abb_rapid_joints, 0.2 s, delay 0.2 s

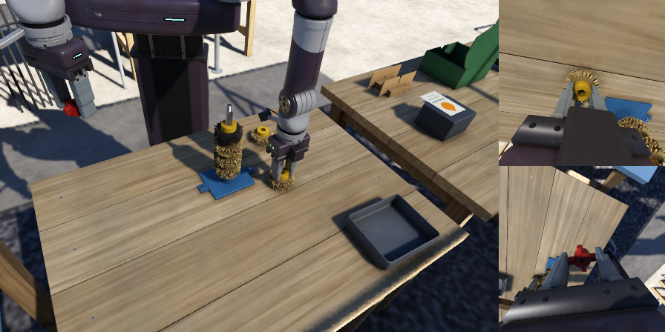R joints -17 21 23 108 0 27 -135, 394 -83 1052, 0 0 -100, -47 -88 0, 49. L joints 31 45 61 73 -1 0 -1, 315 344 803, 1 0 -100, 48 -87 0, 33. Torso joints 840. Base. Camera 900 192 1414, -70 7 -71, 3 100 7
T_ROB_R: MoveAbsJ [-17.4,21.0,23.3,108.4,0.5,27.1,-135.2], vmax, fine, tool0;
T_ROB_R: g_MoveTo 48.9;
T_ROB_L: MoveAbsJ [31.3,45.1,60.9,73.3,-1.1,0.3,-1.3], vmax, fine, tool0;
T_ROB_L: g_MoveTo 32.5;
Set_torso [839.8];
Set_base [0.0,0.0,0.0];

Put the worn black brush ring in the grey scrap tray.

T_ROB_R: MoveAbsJ [-17.3,21.6,22.8,108.8,0.5,26.8,-135.2], vmax, fine, tool0;
T_ROB_R: g_MoveTo 39.9;
T_ROB_L: MoveAbsJ [31.4,45.8,62.1,71.3,-0.8,0.2,-1.5], vmax, fine, tool0;
T_ROB_L: g_MoveTo 59.5;
Set_torso [841.3];
Set_base [-0.2,0.0,0.0];
